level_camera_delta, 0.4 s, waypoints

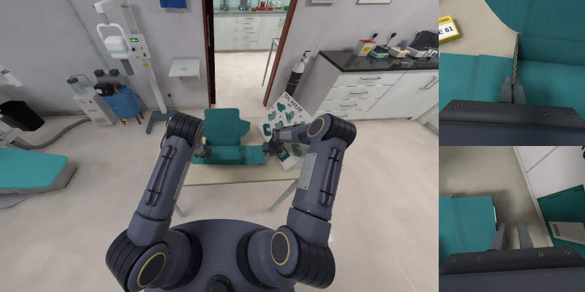R 308 767 538, -1 99 17, 100 1 -5, 22. L -90 767 568, 9 82 57, 100 -8 -5, 3. Base. Head 0 52. Camera 791, 0 78 62, 100 0 0

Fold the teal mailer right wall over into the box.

R469464502501500528502 L501510499501500505498 B500500500 E500500
